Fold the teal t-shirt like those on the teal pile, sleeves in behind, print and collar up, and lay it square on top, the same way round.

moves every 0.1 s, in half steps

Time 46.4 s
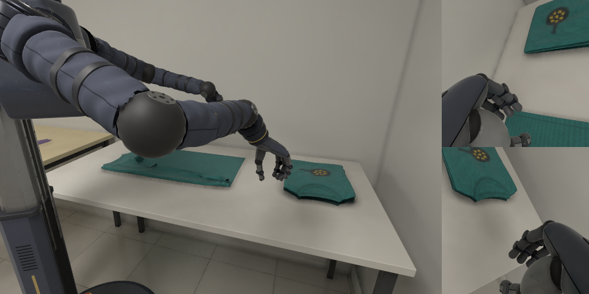C520 R536582412500600500594500535032t515523624i521570625m504571625r488571622l472573609e473523334 L513583530500600500406500465032t515477624i521430625m504429625r487429621l472427609e417519552

B500500440
L497500503 B500500446
B500500452
B500500458
R500500503 B500500464
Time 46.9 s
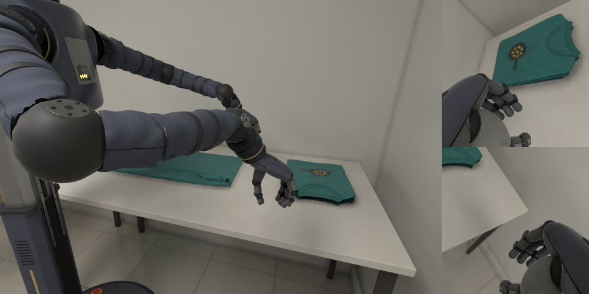C520 R531582381500600500599500516032t515523624i521570625m504571625r488571622l472573609e453524317 L531583501500600500401500484032t515477624i521430625m504429625r487429621l472427609e441519542

B500500471
L500500503 B500500478
B500500486
R500498503 L499500504 B500500493
B506500498
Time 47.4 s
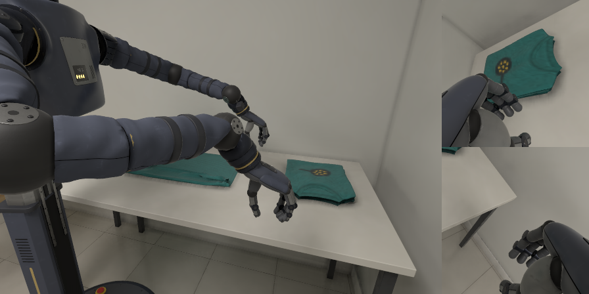C520 R527582370500600500600500509032t515523624i521570625m504571625r488571622l472573609e445524312 L536583490500600500400500491032t515477624i521430625m504429625r487429621l472427609e449519537

B519500500
R504502501 B531500501
B536500501
B530500501
B516500501
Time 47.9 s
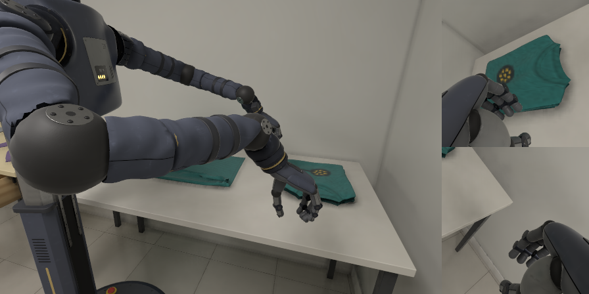C520 R543583371499600500600501509032t515523624i521570625m504571625r488571622l472573609e460524312 L552584490499600500400499491032t515477624i521430625m504429625r487429621l472427609e463519537

B504500504
B501500511
B503500520
L486494503 B504500529
R510504504500500500500 B506500538
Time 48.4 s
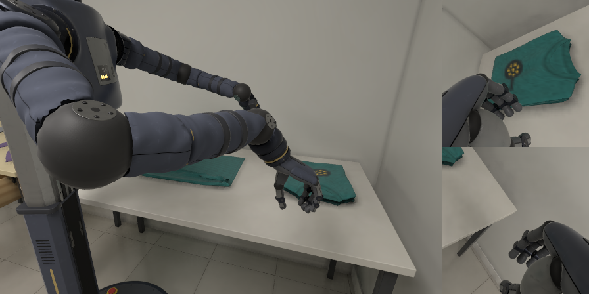C520 R544581379501600500599499514032t515523624i521570625m504571625r488571622l472573609e467524315 L546581499501600500401501486032t515477624i521430625m504429625r487429621l472427609e458518541

L520514503 B509500546
R516510504 L517512503499500501500 B511500553
L500500503 B512501560
B512501566
R490492501 L489494503 B512501570
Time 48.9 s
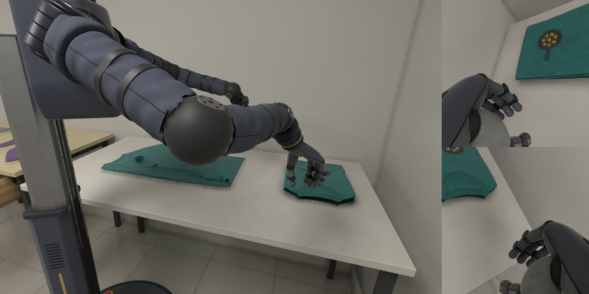C520 R558582413500600500594500534032t515523624i521570625m504571625r488571622l472573609e494524335 L536582531500600500406500466032t515477624i521430625m504429625r487429621l472427609e439519553

B513501574
R506504503 L504504501 B515501578
B516501581
B516501583
B515501583
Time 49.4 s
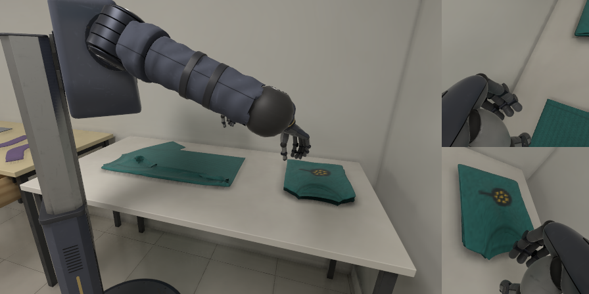C520 R563583463500600500580500560032t515523624i521570625m504571625r488571622l472573609e524524370 L507583569500600500420500440032t515477624i521430625m504429625r487429621l472427609e407519562

B515501583
B515501582
B515501580
B515501577
B514501573
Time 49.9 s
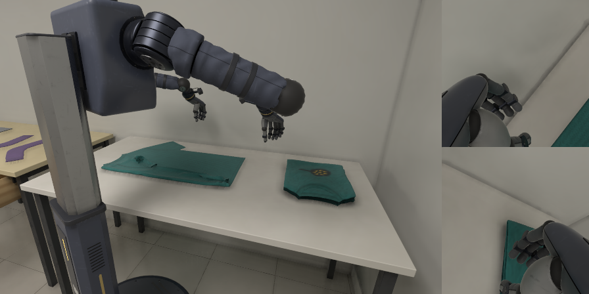C520 R553582509500600500561500579032t515523624i521570625m504571625r488571622l472573609e542524413 L470583596500600500439500421032t515477624i521430625m504429625r487429621l472427609e373519562

R499498499 B513501568
B511501562
L500498497 B510501555
R501500496 B509501548
L503498497 B508501540
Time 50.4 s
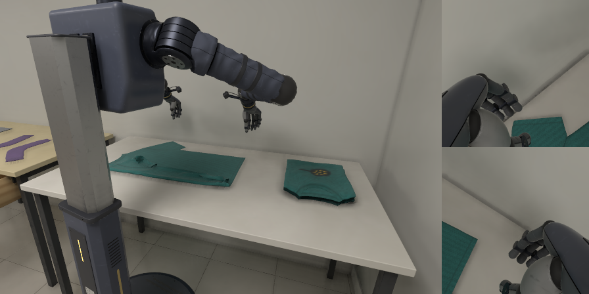C520 R533582547500600500539500592032t515523624i521570625m504571625r488571622l472573609e547524447 L431583611500600500461500408032t515477624i521430625m504429625r487429621l472427609e349519555

B506501532
R501500499 B505500523
L501498499 B503500515
R503498494 L504498499 B501500507
hold
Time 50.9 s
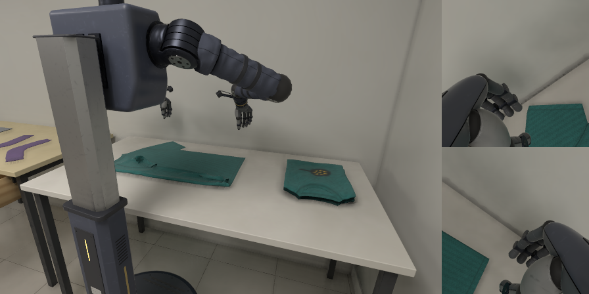C520 R525582558500600500532500595032t515523624i521570625m504571625r488571622l472573609e547524459 L419583614500600500468500405032t515477624i521430625m504429625r487429621l472427609e342519552

hold
R499500501
hold
R499500501
hold
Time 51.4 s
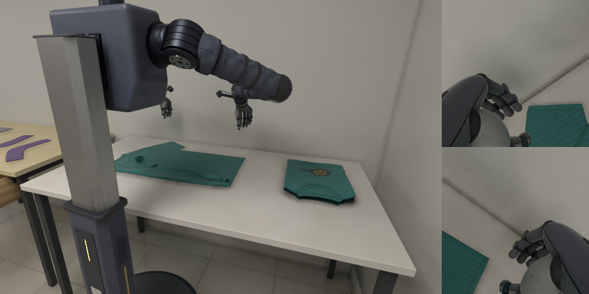C520 R526582558500600500532500595032t515523624i521570625m504571625r488571622l472573609e547524459 L420582614500600500468500405032t515477624i521430625m504429625r487429621l472427609e342519552

hold
hold
R500506500e500506500 L500506500e500506500
R500518500e500518500 L500518500e500518500
R500534500e500534500 L500534500e500534500
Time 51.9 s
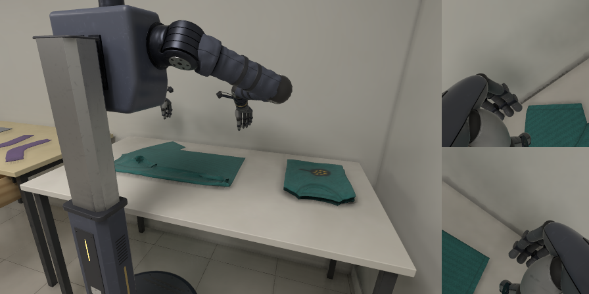C520 R526584557500600500532500595032t515523624i521570625m504571625r488571622l472573609e547525459 L420584614500600500468500405032t515477624i521430625m504429625r487429621l472427609e342520552

R500546500e500544500 L500546500e500544500
R500554500e497550500 L500554500e501550499
R500548500e497546500 L500548500e501546499
R500542500e500540500 L500542500e500540500
R500538500e501540501 L500538500e500540500
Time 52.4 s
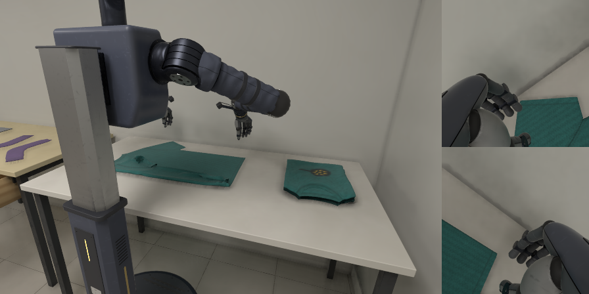C520 R526596557500600500532500595032t515523624i521570625m504571625r488571622l472573609e547537459 L420596614500600500468500405032t515477624i521430625m504429625r487429621l472427609e342532552

R500542500e500542500 L500542500e500542500
R500542500e500542500 L500542500e500542500
R500542500e500542500 L500542500e500542500
R500540500e500542500 L500540500e500542500
R500540500e500542500 L499540499e500542500
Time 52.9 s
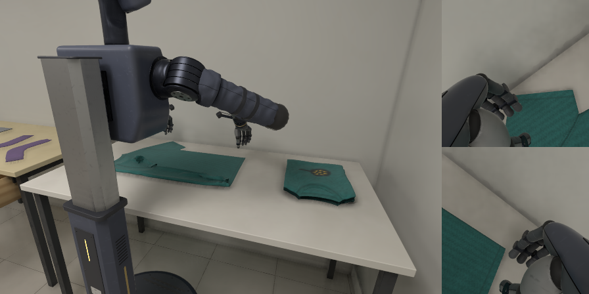C520 R526608557500600500532500595032t515523624i521570625m504571625r488571622l472573609e547549459 L420608614500600500468500405032t515477624i521430625m504429625r487429621l472427609e342544552

R500538500e500540500 L499538499e500540500
R500530500e503536500 L500530500e499536501
R500518500e503524500 L500518500e499524501
hold
hold
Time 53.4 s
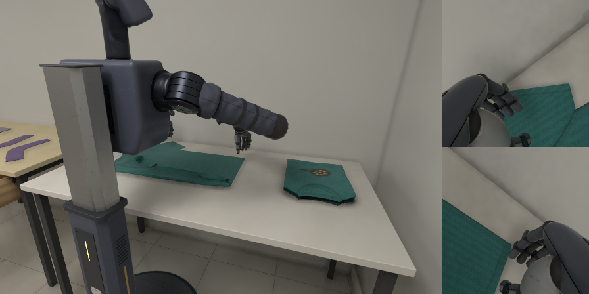C520 R526615558500600500532500595032t515523624i521570625m504571625r488571622l472573609e547556459 L420615614500600500468500405032t515477624i521430625m504429625r487429621l472427609e342551552

hold
R499502499
hold
R503502506 L500502508i500499500
R505504517 L501502524
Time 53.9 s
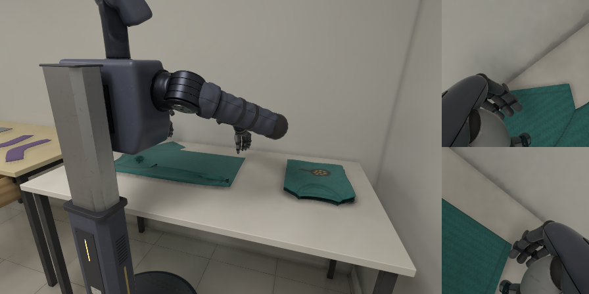C520 R526615558500600500532500595032t515523624i521570625m504571625r488571622l472573609e547556459 L420615614500600500468500405032t515477624i521430625m504429625r487429621l472427609e342551552

R507508527 L501504538
R507514533501498499500 L500510545503498500500
R508518534503498500500 L501514547
R508520531503498500500 L500518545
R508524526 L500520542
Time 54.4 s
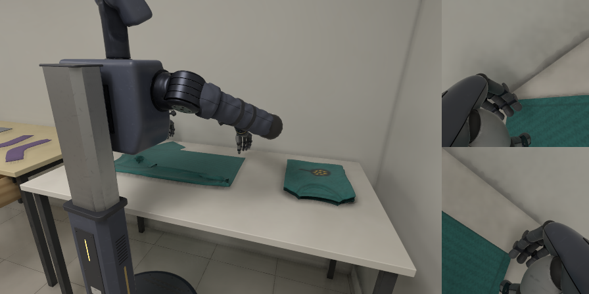C520 R528618565500600501531499595032t515523624i521570625m504571625r488571622l472573609e543558465 L420617624500600501469501405032t515477624i521429626m504429625r487429621l472427609e349552554

R507528521 L501524538503498500500
R505530517 L501530533
R503532514 L501536527
R504532510 L501536521
R503532506 L501536516
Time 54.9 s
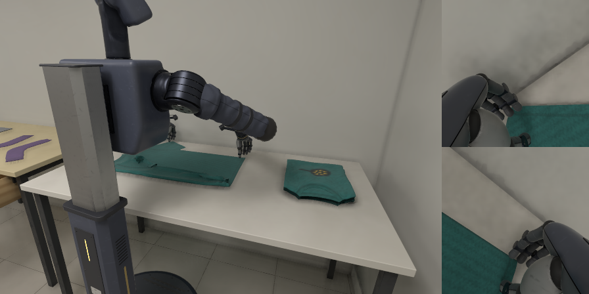C520 R529626570500600501530499595032t515523624i521570625m504571625r488571622l472573609e539562470 L420625634500600501470501405032t515477624i521429626m504429625r487429621l472427609e358556555

R501524504 L498528510
hold
hold
hold
R501500499 L500500500
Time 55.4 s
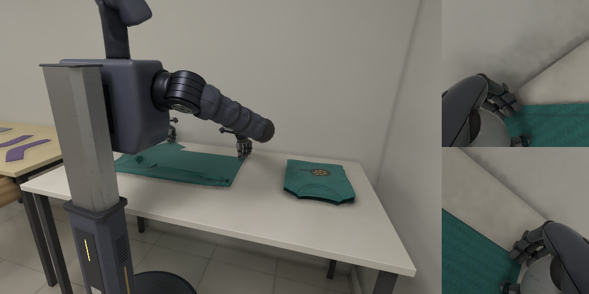C520 R529630571500600501530499595032t515523624i521570625m504571625r488571622l472573609e538563470 L420630635500600502470502405032t515477624i521429626m504429625r487429621l472427609e360558554

hold
hold
L500502500
R500502500 L500504500
R500506500 L500508500
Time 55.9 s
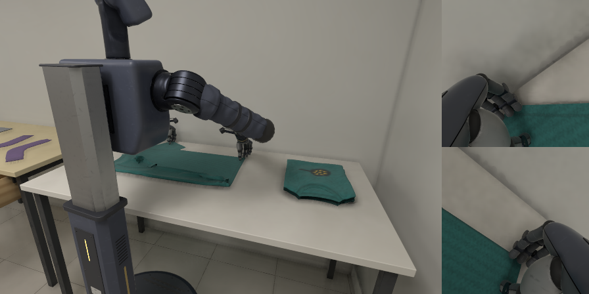C520 R530630571500600501530498595032t515523624i521570625m504571625r488571622l472573609e538563470 L420631635500600502470502405032t515477624i521429626m504429625r487429621l472427609e361558554

R500508500 L500508500
R500508500 L500508500
R500506500 L499508499
L499512499
R500506500 Lt500501500
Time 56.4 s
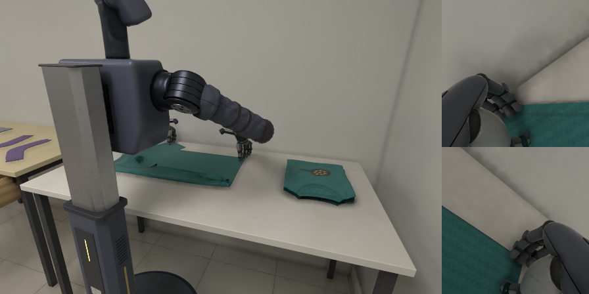C520 R529631571500600502530498595032t515523624i521570625m504571625r488571622l472573609e538564471 L420631635501600502470502405032t515476624i521429625m504430625r487429621l472427609e362559554

hold
R501508501 Lt500501501
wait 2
Li501501500
hold
R500508500
Rt500502500i500499500m500499500r500494500l500494500 Lt500498500i500501500m500501500r500506500l500506500
R500508497t501508498i500496499m500497499l500493500 L499512499t501493499i499503500m500502500
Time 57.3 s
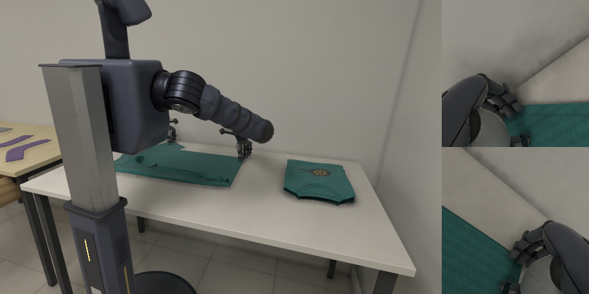C520 R529631571500600502530498595031t515524624i521569625m504570625r488567622l472570610e538564471 L420631635500600502470502405031t515476625i522431625m504430625r487432622l472431610e362559554

Rt501516496i500491498m500495498 L499512496t501486497i499507499m500504499
R500508497t502524493i500487497m500493498r500498500 L497512494t502478493i499511497m500506498r500502500l500502500
R500506497t503528489i500485496m500492498l500499500 Lt503475491i500514496m500508498r500502500l500502500
R499504496t502520492m500493499r500497500l500497500 L496510496t502484494i500509497r500503500l500503500
R499504496i499490497m500494499r500496500l500496500 Lt501488495i500508498m500505499r500503500l501503500
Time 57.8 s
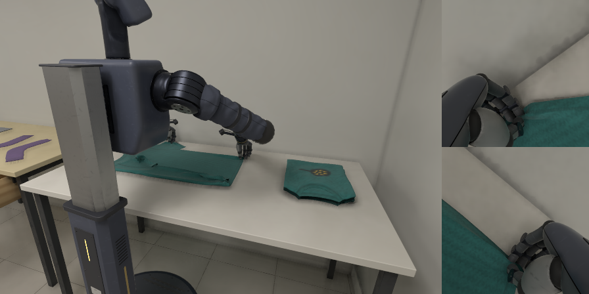C520 R529632570501600502530498595000t516546619i521559623m504561623r488563622l472565610e538564470 L420632634501600502470502405000t517455619i521441623m504439623r487437621l472436610e361559554

R499506496t501511495r500495500l501495500 L497510494t501489496r500503500l501503500
R499506496t501511495m500495499r500496500l501496500 L497510494t501487494i499511497m500504499r500503500l500503500
R500508494t501510496i500489497r500497500l500497500 L497510494t501488495m500503500r500503500l500503500
R500508494t502514494i500487496m501495499r500497500l500498500 L497512494t502485493i499514496m500504500r500503500
R499508493m501495499l500498500 L496512493l500502500
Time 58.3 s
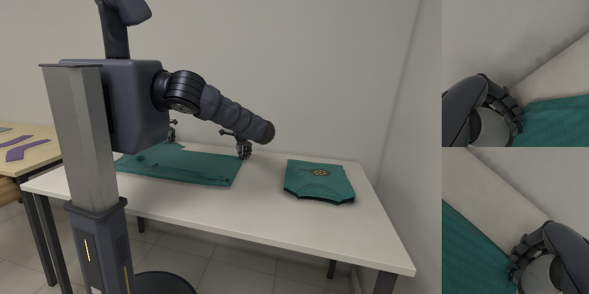C520 R529632569500600502530498595000t516546620i520559624m504558624r488557622l472559610e538564469 L420632634501600503470503405000t516454620i520440624m504444623r487442621l473440610e359559554

R497510494t503520490i500483494m500493498r500498500 Lt503480490i500517494m500504499r500502500l500502500
R499510496l500498500 L494512494i500518494r500502500l500503500
R497510494t503522488i499481493m500492497r500498500 L496514493t503478488i499519493m501504499r500502500
R497510494t502523487i498480492r500498500l500498500 Lt503478488i499520493m501504499r500502500l500502500
Rm501493497r500498500l500498500 L497514494t503477487i499521492r500502500l500502500
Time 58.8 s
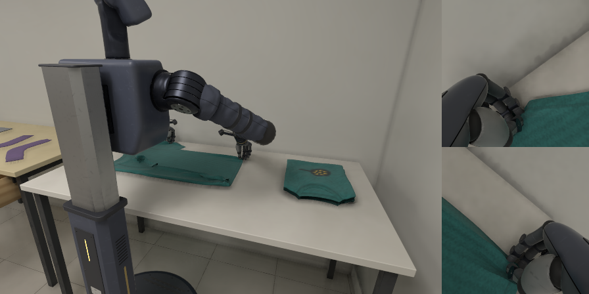C520 R529632568501600503530497595000t517546620i522559625m504555623r488554622l472557610e539564468 L419632633501600503470503405000t516452620i521440625m505447623r487445621l472443610e358559553

R500510497t502524487r500498500 Li499522492m500504498r500502500
Ri497480492l500498500 L499514496t503477487r500502500
Ri497479492 Ll500501500
Rt502524486i497479491m500493497r500499500 Lt504477487i497522491m500504499r500501500
R499510499m500492497 Lr500501500l500501500
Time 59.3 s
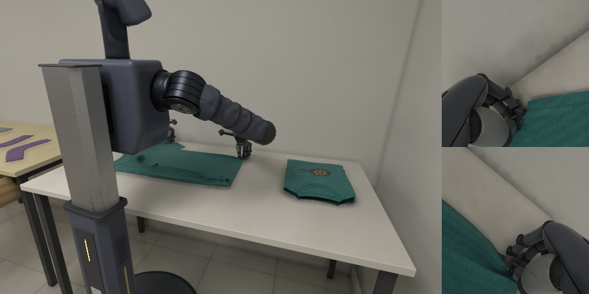C520 R529632568500600502530498595000t518548620i526556625m504554623r488552622l472554610e539564467 L419631632501600503470503405000t515450620i523441626m504448622r487447622l472445610e358559553

Rt502524487i493481492r500499500l500499500 L500512497
Li497522490r500501500l500501500
Rr500499500 Lt505479488i497522491m500505498r500501500l500501500
Rt503525486i494479491m501492497r500498500l500499500 Lr500501500
Rl500498500
